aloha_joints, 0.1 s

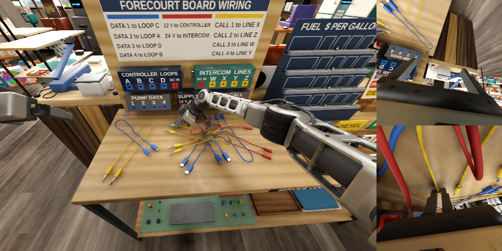R joints 71 12 -86 40 114 -52 -63, 619 -21 18, 17 62 -77, -97 26 0, 12. L joints 41 78 -24 129 66 -80 44, 445 330 240, 64 0 -77, 0 100 0, 110. Torso joints 441. Base. Head -8 43. Camera 122 -11 470, 73 -10 -68, -13 -99 0
[0.716, 1.369, -0.427, 2.252, 1.153, -1.392, 0.768, 1.00, 1.243, 0.215, -1.496, 0.701, 1.982, -0.907, -1.094, 0.11, 0.441, 0.000, 0.000, 0.000, -0.135, 0.750]

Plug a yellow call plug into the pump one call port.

[0.717, 1.370, -0.427, 2.253, 1.153, -1.392, 0.769, 1.00, 1.259, 0.251, -1.504, 0.769, 1.968, -0.900, -1.042, 0.00, 0.441, 0.000, 0.000, 0.000, -0.135, 0.747]
